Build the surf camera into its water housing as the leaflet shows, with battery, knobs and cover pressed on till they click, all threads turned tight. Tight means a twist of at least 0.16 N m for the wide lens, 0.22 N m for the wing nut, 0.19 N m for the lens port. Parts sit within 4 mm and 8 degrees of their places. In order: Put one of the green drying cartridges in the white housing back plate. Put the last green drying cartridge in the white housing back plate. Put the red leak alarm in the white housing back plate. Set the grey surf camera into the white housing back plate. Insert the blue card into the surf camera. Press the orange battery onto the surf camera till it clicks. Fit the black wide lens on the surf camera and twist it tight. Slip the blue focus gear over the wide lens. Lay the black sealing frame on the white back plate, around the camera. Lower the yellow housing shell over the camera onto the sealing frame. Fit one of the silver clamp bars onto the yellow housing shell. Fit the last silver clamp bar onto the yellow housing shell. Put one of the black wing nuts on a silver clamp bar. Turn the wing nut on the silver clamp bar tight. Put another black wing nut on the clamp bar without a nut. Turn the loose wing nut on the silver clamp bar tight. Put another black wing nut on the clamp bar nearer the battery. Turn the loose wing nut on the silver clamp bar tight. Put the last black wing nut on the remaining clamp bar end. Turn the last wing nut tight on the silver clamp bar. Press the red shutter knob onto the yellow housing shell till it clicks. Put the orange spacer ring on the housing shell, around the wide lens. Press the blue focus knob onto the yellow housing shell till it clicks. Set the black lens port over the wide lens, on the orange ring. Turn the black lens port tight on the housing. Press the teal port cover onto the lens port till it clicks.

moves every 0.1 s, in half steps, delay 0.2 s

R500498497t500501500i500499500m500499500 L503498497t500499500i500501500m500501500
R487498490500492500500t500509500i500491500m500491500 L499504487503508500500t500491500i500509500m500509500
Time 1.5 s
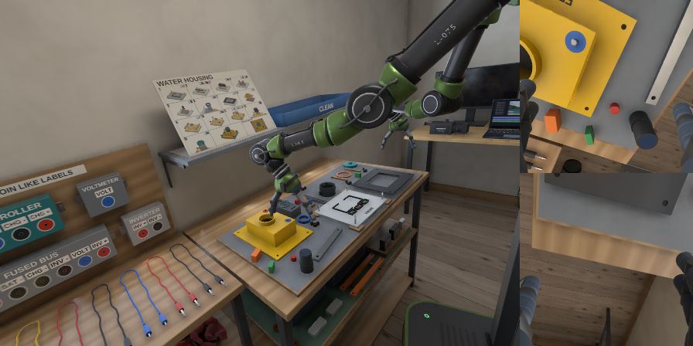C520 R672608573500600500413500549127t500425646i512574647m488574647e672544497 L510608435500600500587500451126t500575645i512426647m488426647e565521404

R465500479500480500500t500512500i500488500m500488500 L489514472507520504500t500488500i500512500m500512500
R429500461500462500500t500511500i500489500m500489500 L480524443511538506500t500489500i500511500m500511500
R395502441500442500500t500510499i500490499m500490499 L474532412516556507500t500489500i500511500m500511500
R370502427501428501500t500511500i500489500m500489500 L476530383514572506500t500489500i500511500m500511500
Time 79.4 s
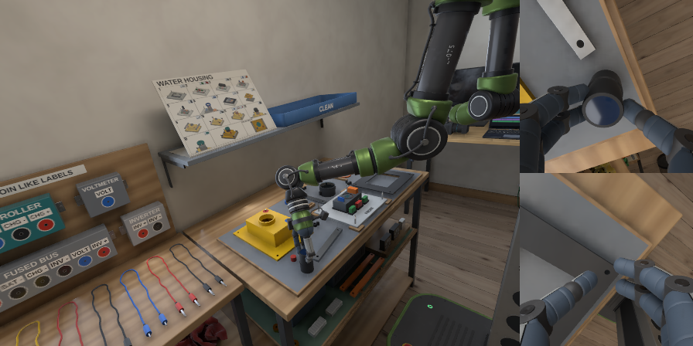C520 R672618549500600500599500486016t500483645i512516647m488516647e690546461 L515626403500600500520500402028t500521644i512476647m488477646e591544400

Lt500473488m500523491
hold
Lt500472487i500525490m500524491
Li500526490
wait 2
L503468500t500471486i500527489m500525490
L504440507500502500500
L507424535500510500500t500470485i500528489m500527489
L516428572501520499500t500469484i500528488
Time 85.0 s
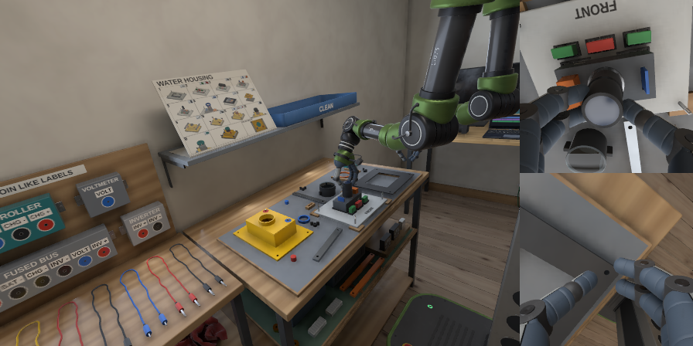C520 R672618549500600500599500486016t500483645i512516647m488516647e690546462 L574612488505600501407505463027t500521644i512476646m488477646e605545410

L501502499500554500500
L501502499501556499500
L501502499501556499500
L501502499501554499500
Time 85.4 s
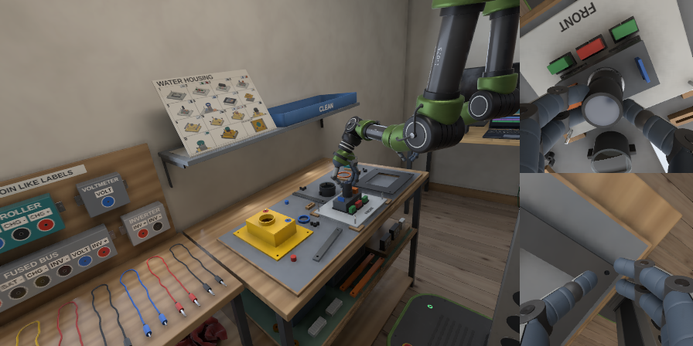C520 R672618549500600500599500486016t500483645i512516647m488516647e690546462 L574612489505600499400505492027t500521644i512476646m488477646e606545406

L501502499500554500500t500467483i500534484
L501502499500554500500
L501502499500552500500
L500502497500546500500
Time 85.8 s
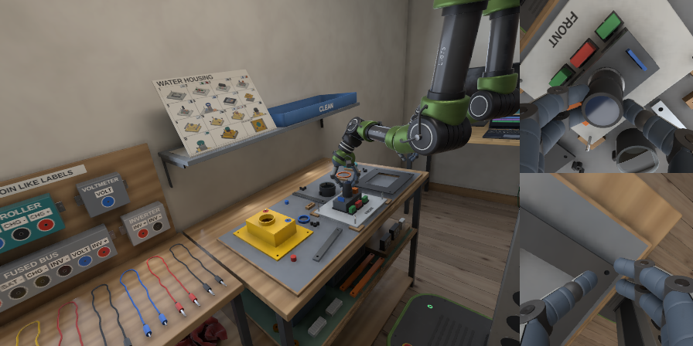C520 R672618549500600500599500486016t500483645i512516647m488516647e690546462 L574612489505600498402506521027t500521644i512476646m488477646e606546402

L500502497500532500500
hold
hold
hold
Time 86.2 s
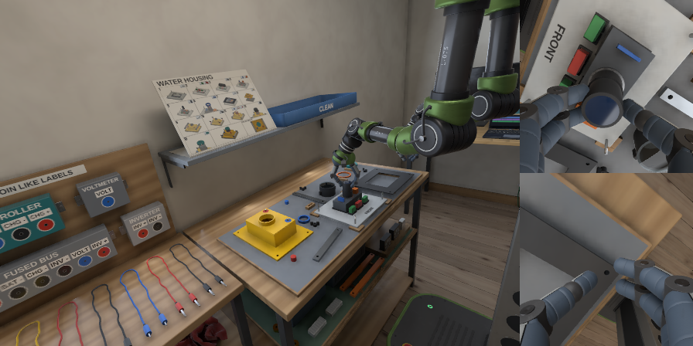C520 R672618549500600500599500486016t500483645i512516647m488516647e690546462 L574612489505600497408505539027t500521644i512476646m488477646e607546400

hold
Lt500474489i500527489m500525490
L500500497t500491497i500510497m500509497
Lt500501500i500499500m500499500
L500498497t500502500i500498500m500498500
Lt500503500i500498500m500497500
L500494497t500504500i500497500m500497500
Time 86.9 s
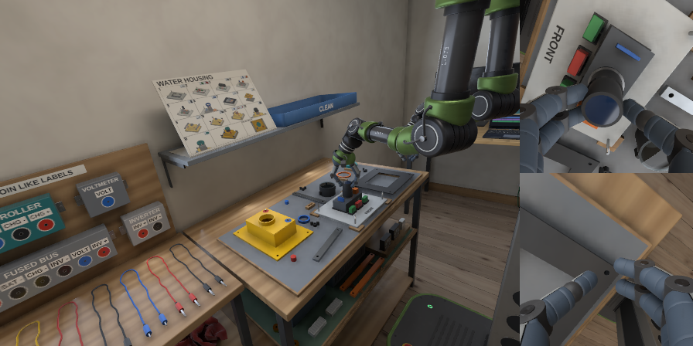C520 R672618549500600500599500486016t500483645i512516647m488516647e690546462 L574612489505600497409506540032t500523644i512473647m488475646e607546400

L500474497t500513501i500489500m500488500
L496454496t500521501i500481500m500479500
L473442490t500525501i500477500m500476500
L443444480501498501500t500518500m500483500
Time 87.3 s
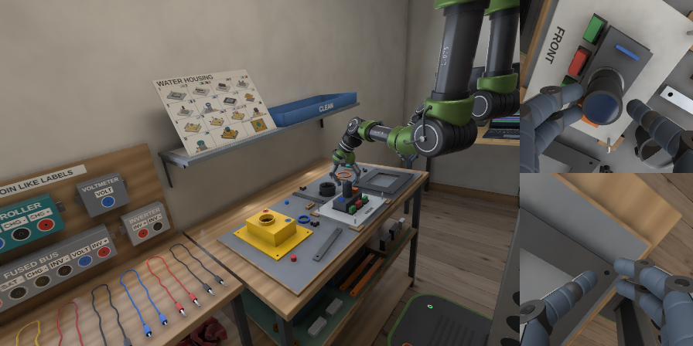C520 R672618549500600500599500486016t500483645i512516647m488516647e690546461 L574609489505600497409506541055t500535645i512463647m488464647e607546399

L405460471503496503500t500510500
L375480463503494503500t500504500m500497500
L361510458503492503500
L358538458501492504500
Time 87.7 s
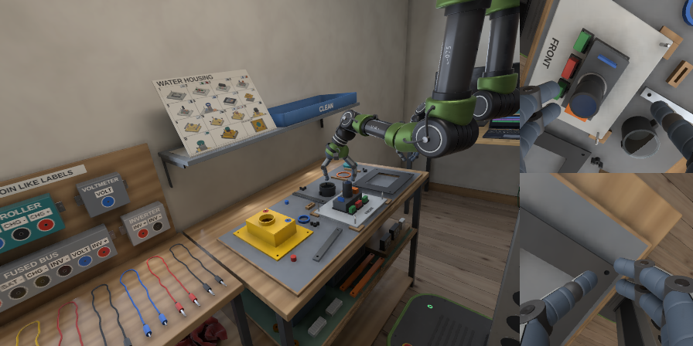C520 R672618549500600500599500486016t500483645i512516647m488516647e690546461 L562602485504600498408505540089t500553646i512447647m488447647e607546399

L371570459503494506500
L383592465503494506500
L394606468503494506500
L404606469
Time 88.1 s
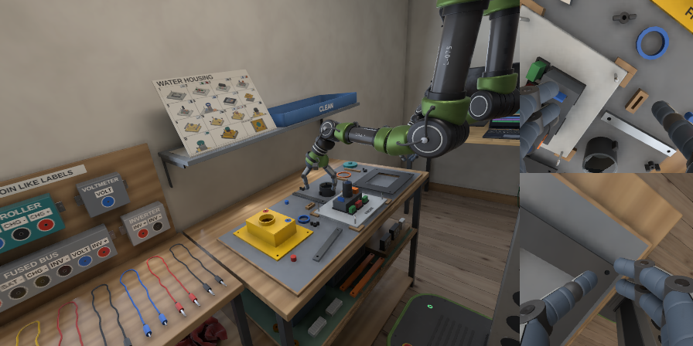C520 R672618549500600500599500486016t500483645i512516647m488516647e690546462 L540611479503600499407503536089t500554646i512447647m488447647e603546402

L419592473501496504500
L439570479
L463544486
hold
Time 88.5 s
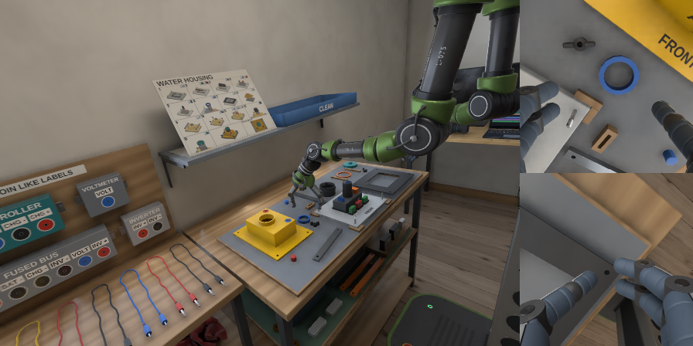C520 R672618549500600500599500486016t500483645i512516647m488516647e690546461 L526626475501600500406501534089t500554646i512447647m488447647e597545407

hold
hold
hold
L500510500500498503500t500496500i500504500m500504500
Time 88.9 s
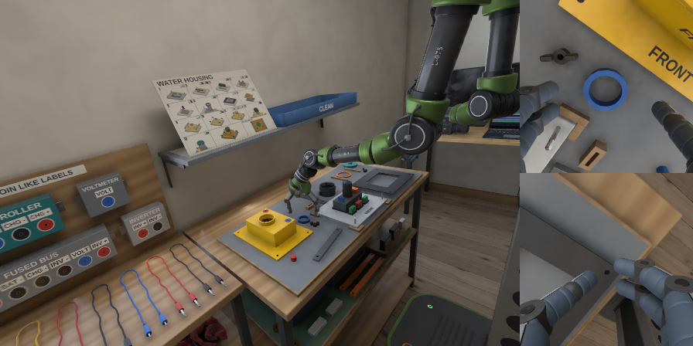C520 R672618549500600500599500486016t500483645i512516647m488516647e690546461 L524629474501600500406501534089t500554646i512447647m488447647e596544408

L500520500t500495500m500505500
L500530500499496501500i500504500
L501532499t500495500i500504500m500505500
L500530497t500495500i500504500m500505500
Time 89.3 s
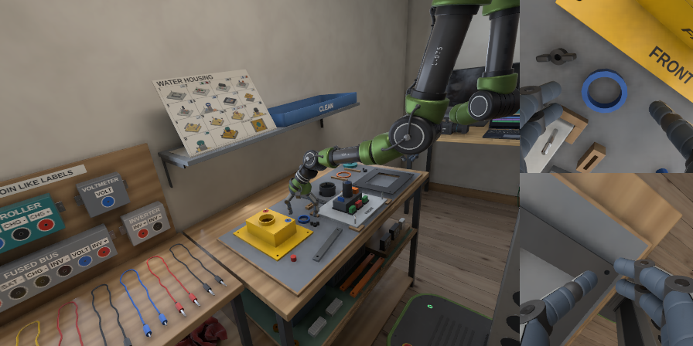C520 R672618549500600500599500486016t500483645i512516647m488516647e690546461 L524632474500600500405500532082t500549646i512450647m488451647e595544409

L500526497t500495500i500505500m500505500
Lt500495500i500505500m500505500
Lt500495500i500505500m500505500
L501502499t500495500i500505500m500505500
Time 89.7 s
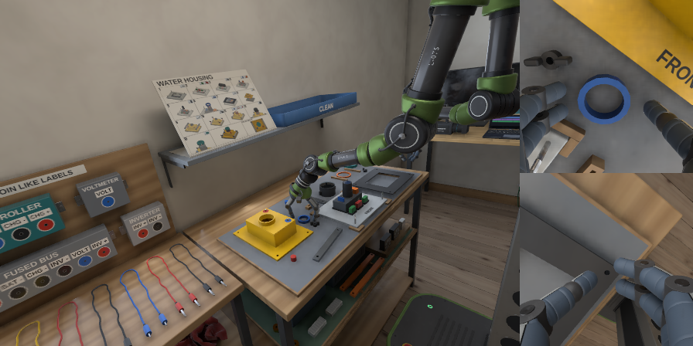C520 R672618549500600500599500486016t500483645i512516647m488516647e690546461 L524636474500600499405500532071t500544646i512455647m488457647e593544411

Lt500495500i500505500m500505500
Lt500495500i500505500m500505500
Lt500495500i500505500m500505500
Lt500495500i500505500m500505500
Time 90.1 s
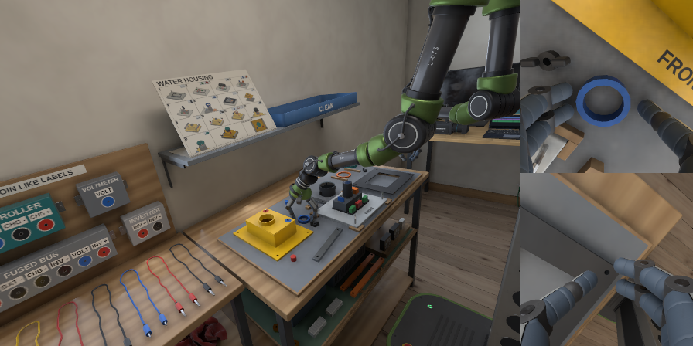C520 R672618549500600500599500486016t500483645i512516647m488516647e690546461 L524637474500600499405500532059t500538646i512461647m488462647e593543411

Lt500495500i500505500m500505500
Lt500495500i500505500m500505500
Lt500495500i500505500m500505500
Lt500498500i500505500m500505500
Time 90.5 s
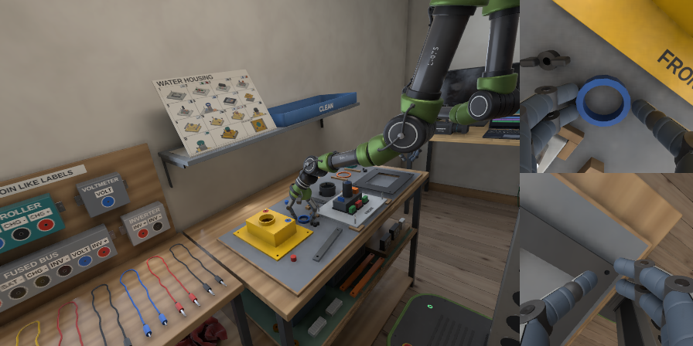C520 R672618549500600500599500486016t500483645i512516647m488516647e690546461 L524637474500600499405500532047t500532646i512467647m488468647e593543411

Lt500497499i500502499m500502499
Lt500492498i500505499m500505499
Lt500486496i500509498m500509498
L501494499t500486496i500510498m500510498
L501488499i500511498m500511498
L511468500501502501500
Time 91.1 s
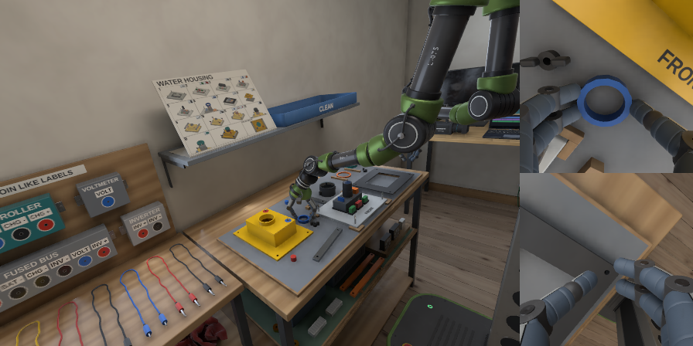C520 R672618549500600500599500486016t500483645i512516647m488516647e690546461 L524637474500600499405500532044t500530645i512468647m488469647e593543411

L525440503500506500500
L548412511500514500500
L572390518500520500500
L592378524500526500500
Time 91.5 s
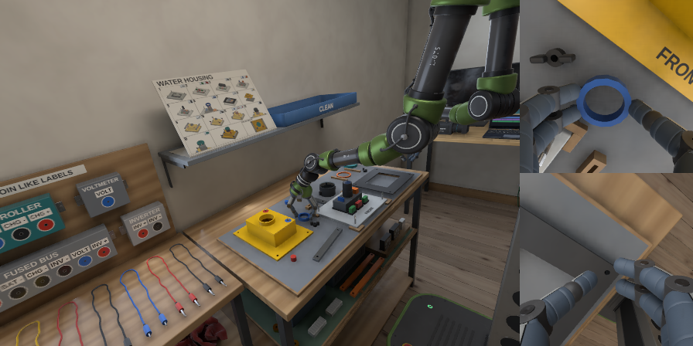C520 R672618549500600500599500486016t500483645i512516647m488516647e690546461 L526631475499600500406499533044t500529645i512468647m488469647e597545408

L603374527500530500500
L616384531500534497500
L629406535500538497500
L640440538499542496500
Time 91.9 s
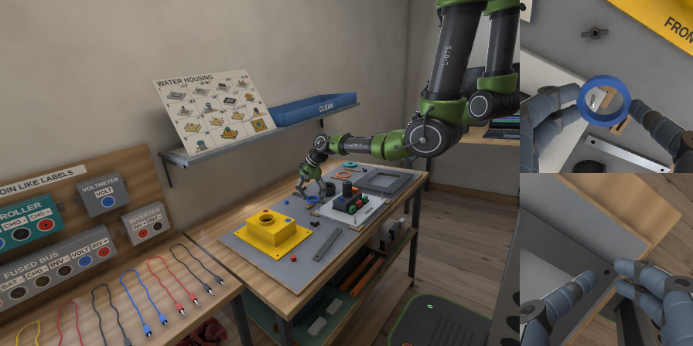C520 R672618549500600500599500486016t500483645i512516647m488516647e690546461 L540612479499600500411499546044t500529645i512468647m488469647e605546399

L649476541497544497500
L639502536499540499500
L617514529499534499500
L582514520500524497500
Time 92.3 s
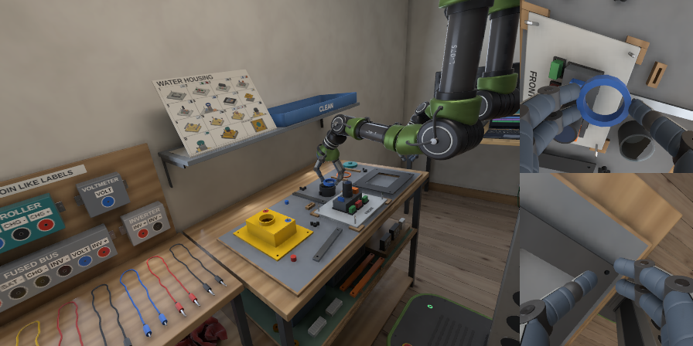C520 R672618549500600500599500486016t500483645i512516647m488516647e690546462 L562603485499600499424500565044t500529645i512468647m488469647e608546394

L547510510
hold
hold
hold
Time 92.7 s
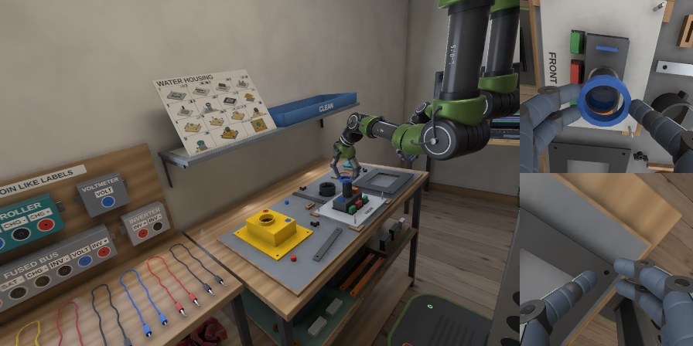C520 R672618549500600500599500486016t500483645i512516647m488516647e690546462 L574605489500600498433501574044t500529645i512468647m488469647e608546393

L501500499
hold
L501504499
L501508499
L501512499
L501512499
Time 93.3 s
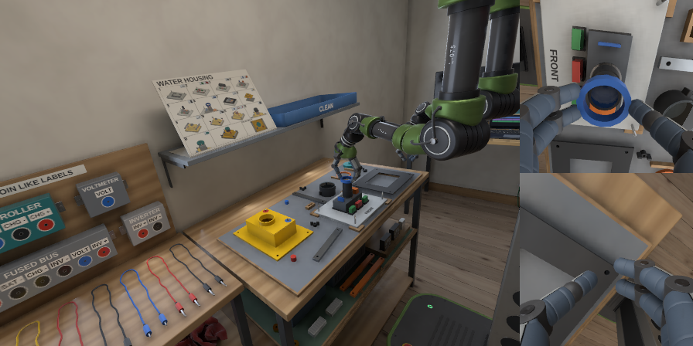C520 R672618549500600500599500486016t500483645i512516647m488516647e690546461 L575605489501600499433501574044t500529645i512468647m488469647e608546393

L500512497
L500512497
L500514497
L500514497
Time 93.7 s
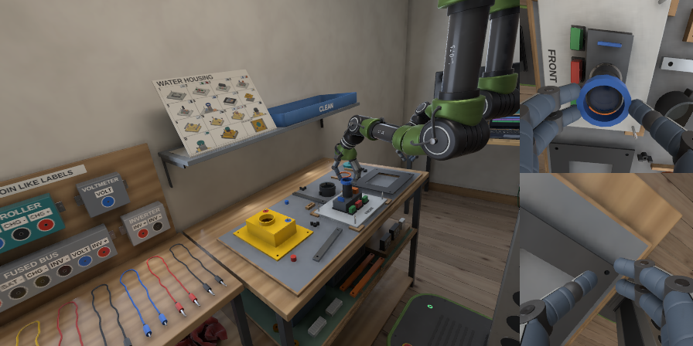C520 R672618549500600500599500486016t500483645i512516647m488516647e690546462 L575607489501600499433501574044t500529645i512468647m488469647e608546393

L500512500
L499512499
L500512497
L500514497
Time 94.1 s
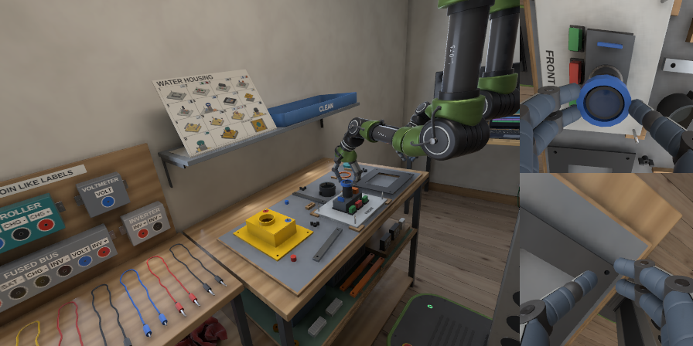C520 R672618549500600500599500486016t500483645i512516647m488516647e690546462 L575609489501600499433501574043t500529645i512468647m488469647e608546394

L500512497
L501512499
L501512499
L501514499
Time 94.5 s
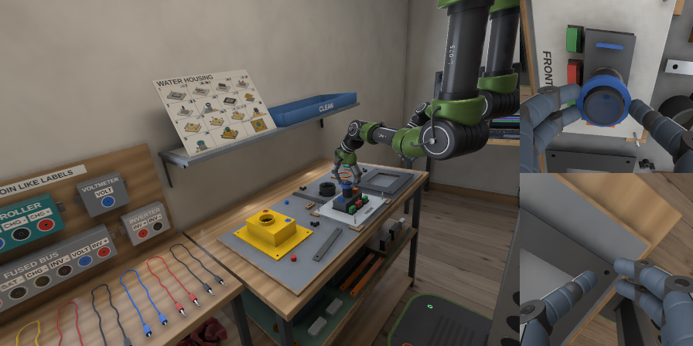C520 R672618549500600500599500486016t500483645i512516647m488516647e690546462 L575612489501600499433501574043t500529645i512468647m488469647e608546394

L500514497
L500512497
L500510497
L501508499
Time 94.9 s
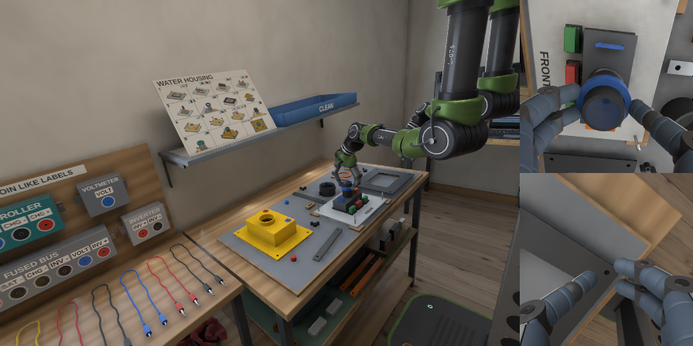C520 R672618549500600500599500486016t500483645i512516647m488516647e690546462 L575614489501600499433501574043t500529645i512468647m488469647e608546394

L501508499
L501506499
Lt500489498i500512497m500511497
L500502497
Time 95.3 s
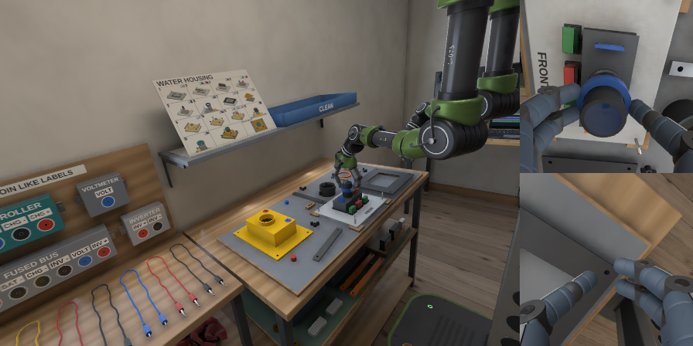C520 R672618549500600500599500486016t500483645i512516647m488516647e690546462 L575616489501600499433501574043t500529645i512468647m488469647e608546394

hold
hold
R493508513500514500500t500492500i500509500m500509500 L500500497t500494499i500505499m500505499
R483518528500532500500t500483500i500517500m500517500 Lt500499500i500500501m500500501
R470534550500558500500t500480500i500521500m500521500 L500498497t500501500i500499500m500499500
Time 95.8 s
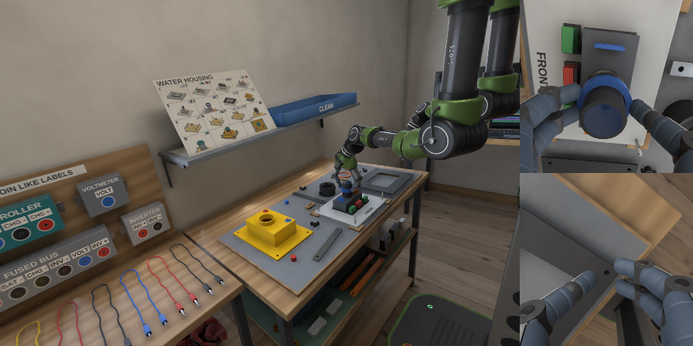C520 R672618549500600500599500485017t500482645i512516647m488516647e690546462 L575616489500600499433501574044t500530645i512468646m488470646e608546394

R461542562501574501500m500515500 L500494497t500503500i500498500m500498500
R461542562501574501500 L501482499t500504500i500497500m500497500
R466536554503564500500 L506470503t500507500i500494500m500494500
R477522534503542500500i500501500 L531466525500504500500i500496500
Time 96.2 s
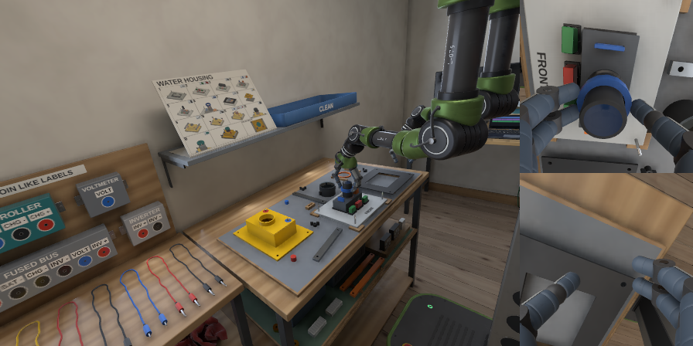C520 R668624557500600499590499456057t500463645i512536647m488536647e690546467 L575615489501600499433501574048t500532645i512466647m488468647e608546394

L560474551500510500500i500498500
L591498579501514501500
L611528596503516500500
L616562599503518500500
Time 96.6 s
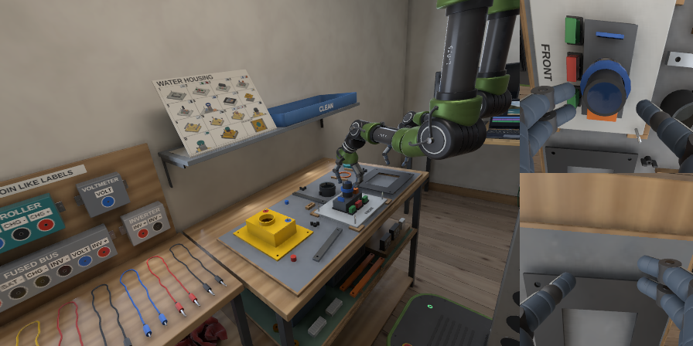C520 R664627562500600500578500437060t500461645i512538647m488538647e690546470 L580611494500600499435501576059t500538645i512462647m488463647e607546398

L609580595503516500500
L592580578503514500500
L571566559501512499500
L545542534501508499500
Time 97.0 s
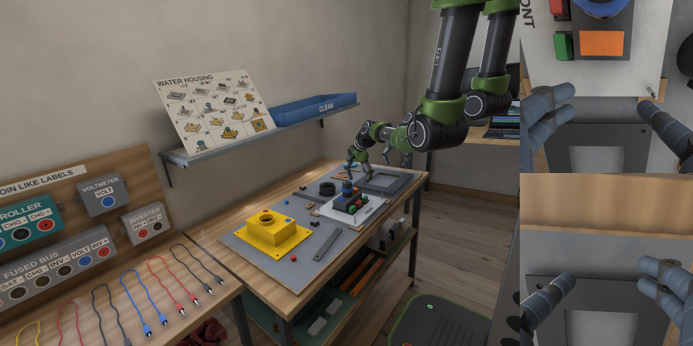C520 R664627563500600500577500437060t500461645i512538647m488538647e690546469 L597621510499600499442500582059t500539645i512462647m488462647e608544414

hold
hold
hold
hold
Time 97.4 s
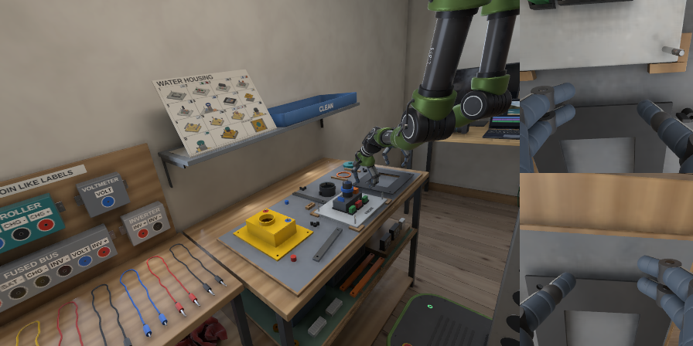C520 R664627563500600500577500437060t500461645i512538647m488538647e690546469 L605627516500600500446500584059t500539645i512462647m488462647e609543420

hold
hold
hold
L497500497
R499498496
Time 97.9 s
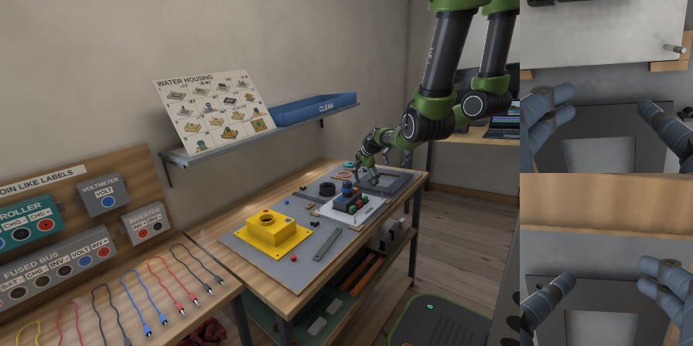C520 R664627563500600500577500437060t500461645i512538647m488538647e690546469 L605628516500600500446500584059t500539645i512462647m488462647e609543420

hold
hold
hold
R499514499 L499514499
R496532499500502500500 L499530499
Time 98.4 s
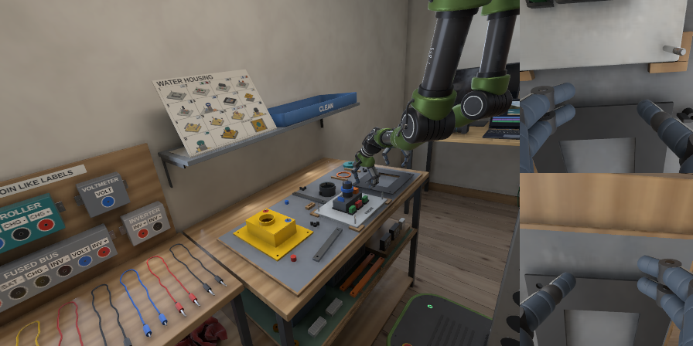C520 R664627562500600500577500437060t500461645i512538647m488538647e690546469 L605628516500600500446500584059t500539645i512462647m488462647e609543420

R496544499 L499542499
R497544497 L501544499
R494534494 L504534501
R493522493 L507522504
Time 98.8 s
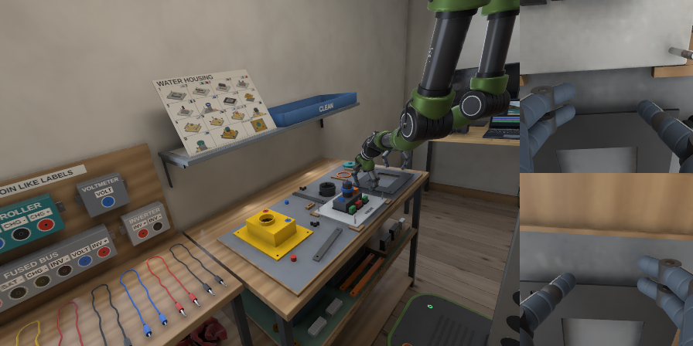C520 R663633562500600500577500436060t500461645i512538647m488538647e690546471 L604633516500600500446500584059t500539645i512462647m488462647e609542423

R494512492 L506510503
hold
hold
hold
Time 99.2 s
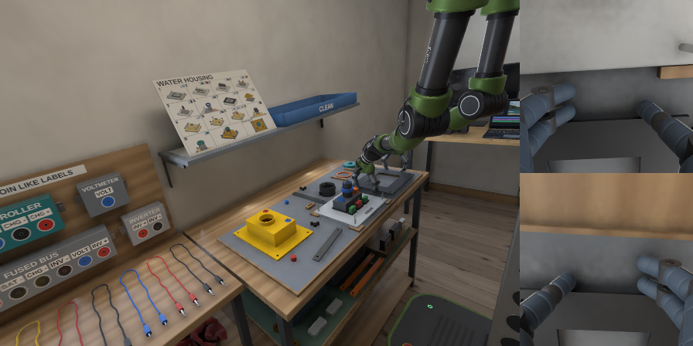C520 R662636562500600500577500436060t500461645i512538647m488538647e690546472 L605636517500600500446500584059t500539645i512462647m488462647e610541425

R499498496
R494498494 L504500501
R491498492t500499500 L508500503
R490498490 L511498506
R489498489 L513498507t500501501
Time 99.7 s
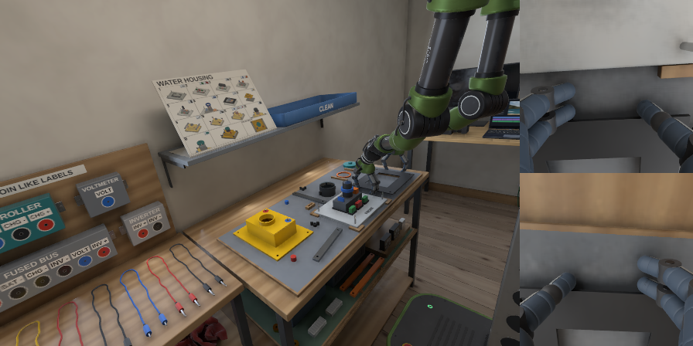C520 R662636561500600500577500436060t500462645i512538647m488538647e690546472 L606637517500600500446500584059t500539645i512462647m488462647e610541426

R489498489
L511496508
R490500487t500497501 L511496508
hold
